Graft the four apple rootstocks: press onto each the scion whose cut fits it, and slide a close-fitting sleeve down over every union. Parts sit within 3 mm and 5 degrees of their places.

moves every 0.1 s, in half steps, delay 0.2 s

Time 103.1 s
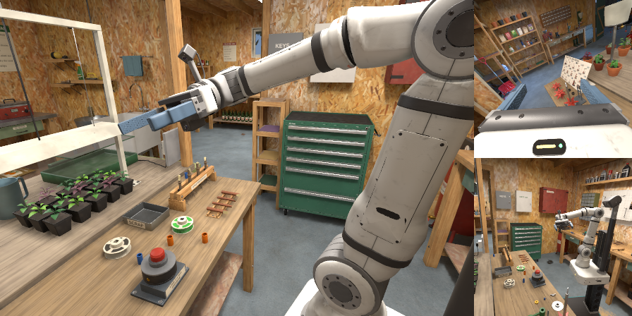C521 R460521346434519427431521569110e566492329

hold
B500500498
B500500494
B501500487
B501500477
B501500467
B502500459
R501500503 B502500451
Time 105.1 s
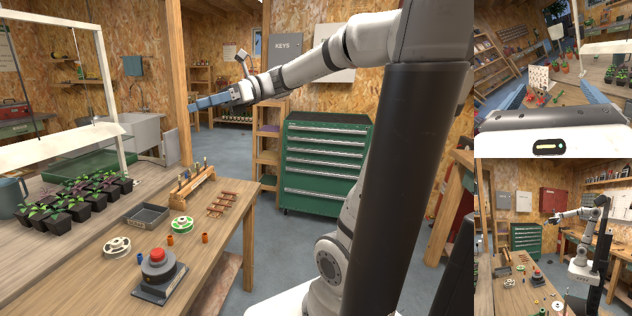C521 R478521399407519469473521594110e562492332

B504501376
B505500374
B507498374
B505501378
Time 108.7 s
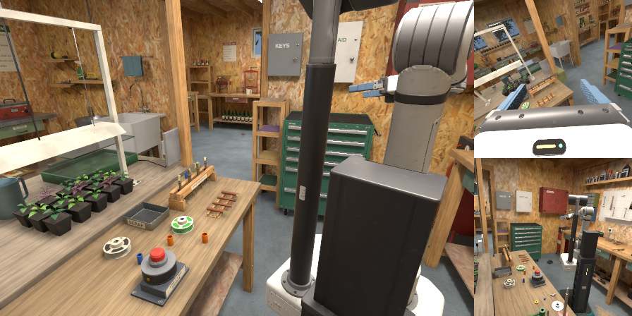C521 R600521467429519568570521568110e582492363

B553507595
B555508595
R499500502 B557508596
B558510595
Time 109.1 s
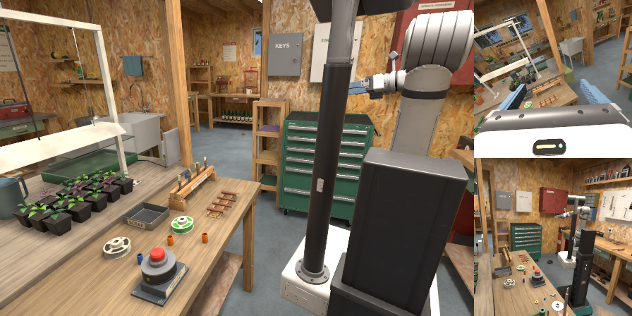C521 R594521486418519554557521579110e594492380

B560511593
B558510589
B558511587
B561514580
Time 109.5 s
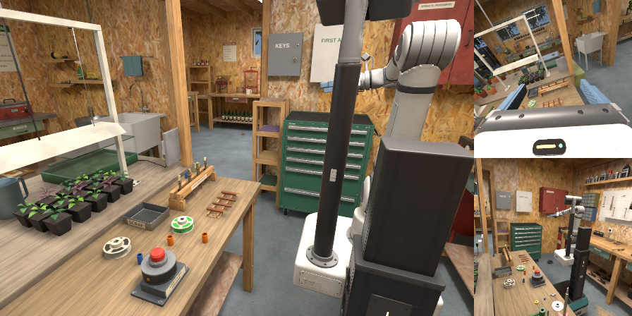C521 R581522507408519535539522590110e606492403

B560511571
B557508565
B558512561
B555511558
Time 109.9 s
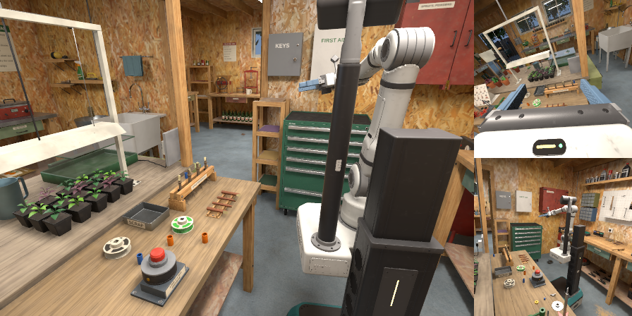C521 R564521522403519513517522596110e610492428

B551508555
B550511551
R491504508 B548512551
B545510550
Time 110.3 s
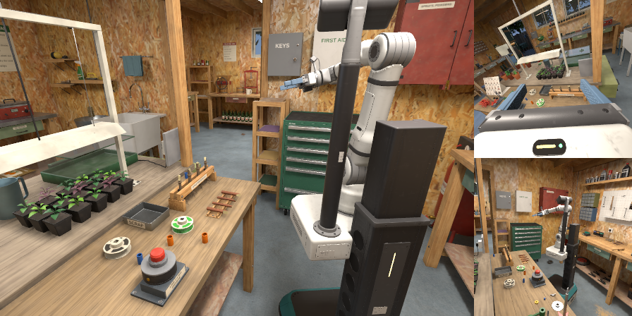C521 R549521536402519495499521598110e610492452

B545512547
B542513543
B538511539
B535512534
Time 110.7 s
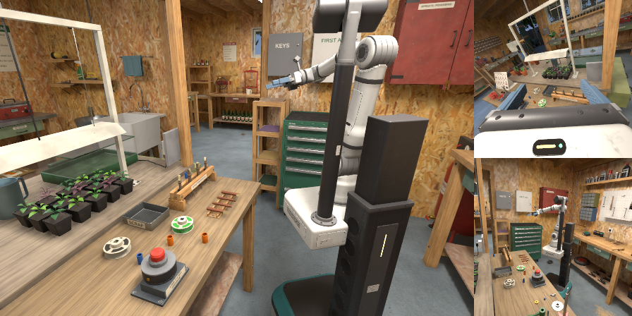C521 R532521545404519480485521596110e608492470

B531513526
B526512521
B521512514
R504500499 B517513508
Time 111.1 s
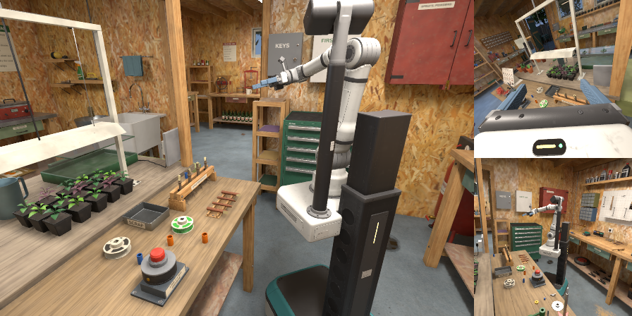C521 R521522549407519469474522594110e605492482

R499502502 B511513502
B506513497
hold
hold
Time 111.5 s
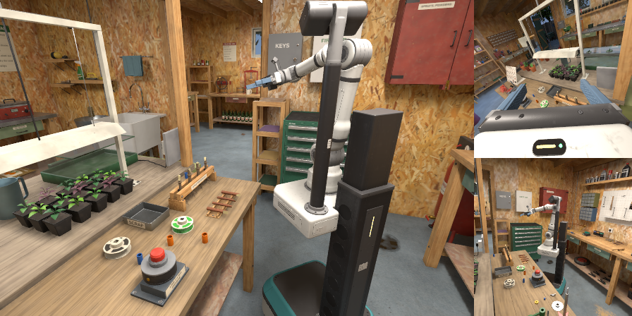C521 R517521551408519466470522593110e603492487

hold
hold
R499504497501498498489 B500500500
R492520487506492496500
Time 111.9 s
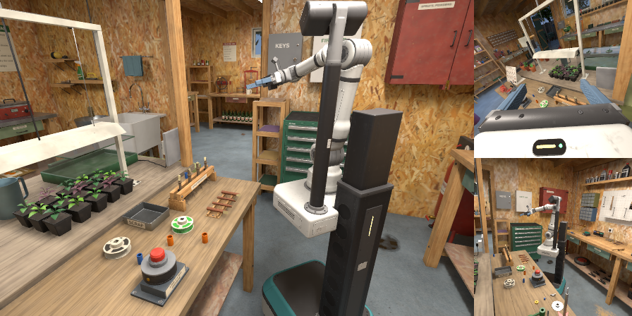C521 R517521552408519466470521593110e603492487

R482540473511484491471
R472566459517474487500
R465584448523466482473
R464592444525460481500
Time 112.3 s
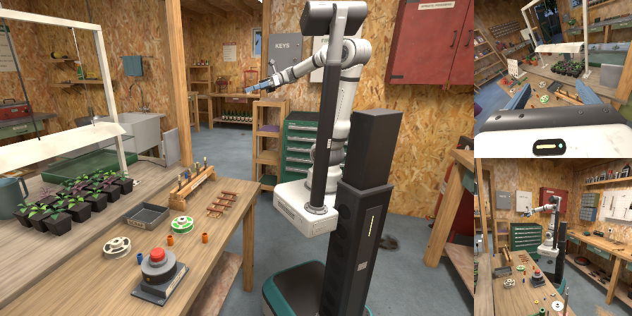C521 R514530546414527458461517590082e603491490

R465592442525456483478
R465594442526452485500
R464594444527450488486
R466592444527448490500
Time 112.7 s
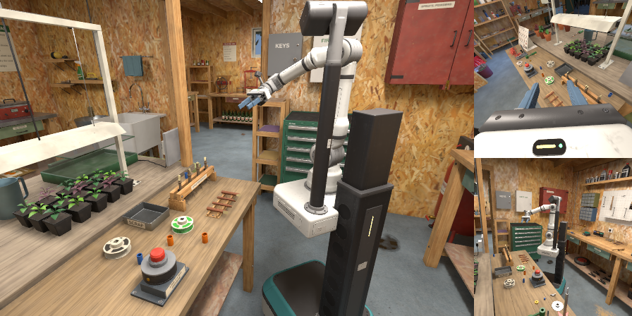C521 R506550534435547440435507576051e598490502

R468592445527446490494
R467592447526444492500
R467592447527442496500
R467592449526442498500
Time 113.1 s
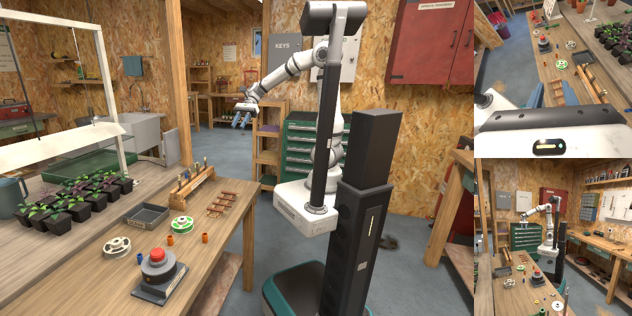C521 R498570522465564431411500545037e584492513

R466590451525440500500
R466590451523440501500
R465590453521440505500
R465588453521438507500
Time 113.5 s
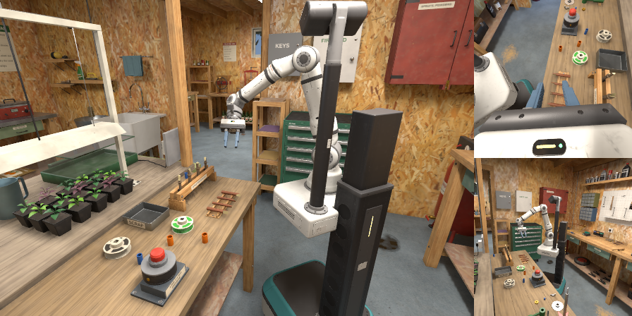C521 R491590511496576436400496501037e565497517

R463588454521436507500
R460590455519438506500
R460590455518438508500
R462588456516436510500
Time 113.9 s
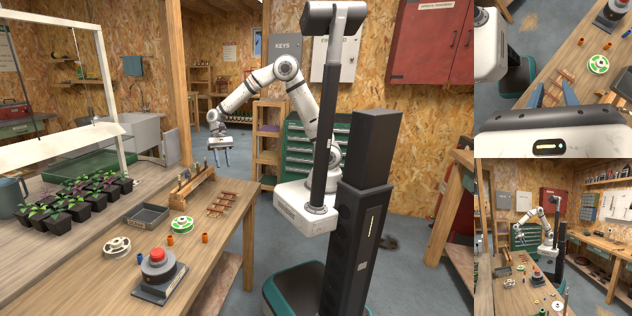C521 R482609501519586452411495455037e545506514

R460588455516436510500
R460586457514438509500
R461582459511442510500
R468564468508454509500
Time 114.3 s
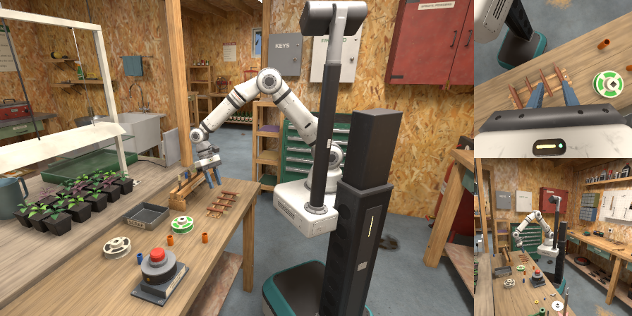C521 R474628492532592475442498419037e528518504

R476544477506468506500
R489522490503484503500
R497508497
hold
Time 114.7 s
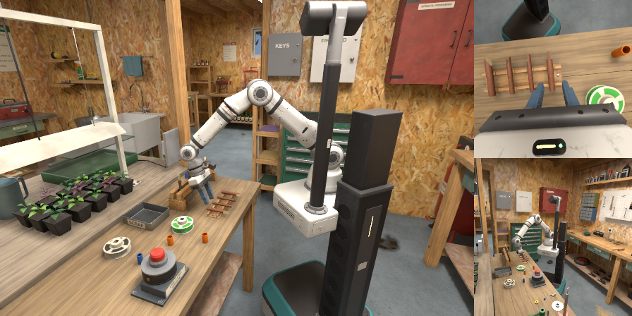C521 R469639486533594488465500406037e521526498

hold
hold
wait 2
R510514501500500500497
R521530501500502500494
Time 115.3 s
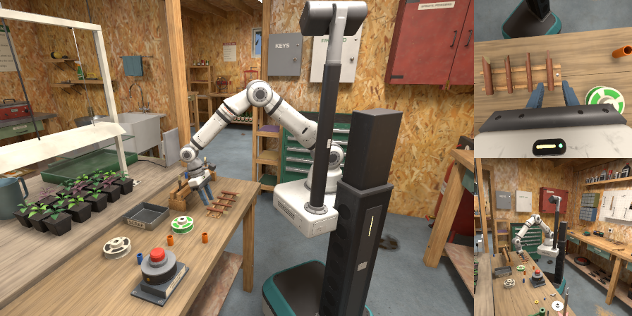C521 R469639486532594487464500407037e521526498

R525540500
R523542499
R518538497
R512530496
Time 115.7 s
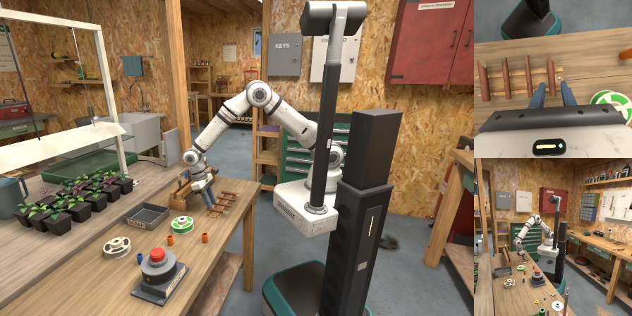C521 R473646487532594487463500407031e520527498

R505516497
hold
R500500500
R502500501500500500469
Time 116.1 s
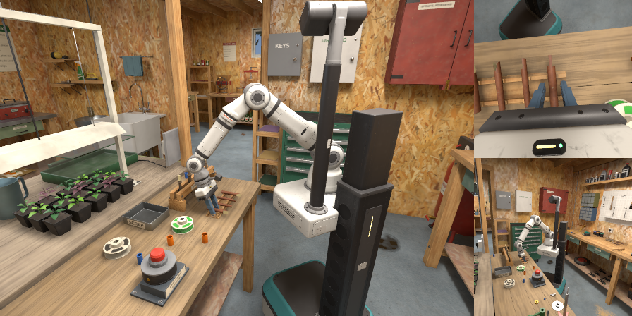C521 R475651486532594487463500407031e519528497

hold
R500498500
hold
hold
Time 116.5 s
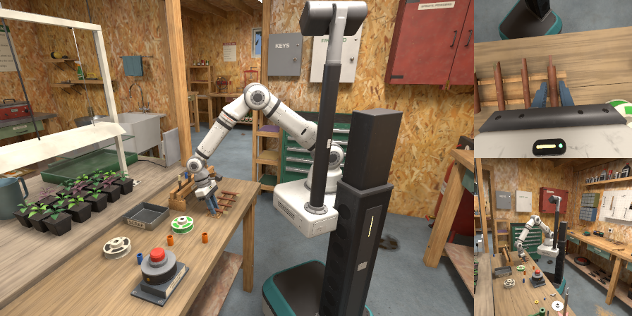C521 R475651486532594487463500407015e519528497

R500500500
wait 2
R499476502501500504500
R496450505501502511500
R491436520501502523500
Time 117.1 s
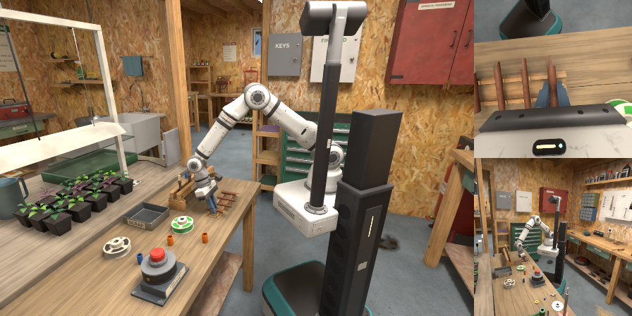C521 R474649486531594487463500407014e520527497

R484436537501502536500
R480444548502504543500
R478452554504504546500
R477458556506502546500
